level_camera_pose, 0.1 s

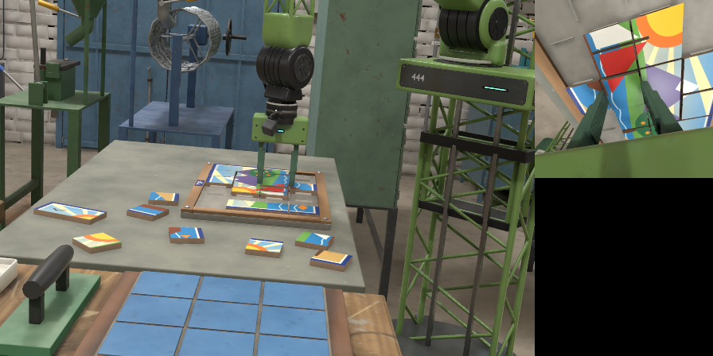R 47 378 1523, 0 100 0, -100 0 4, 54. Base. Camera 391, 2 24 97, 100 -8 0
R512594631500600500400500504054 B500500500

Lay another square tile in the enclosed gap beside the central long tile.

R512594631500600500400500504069
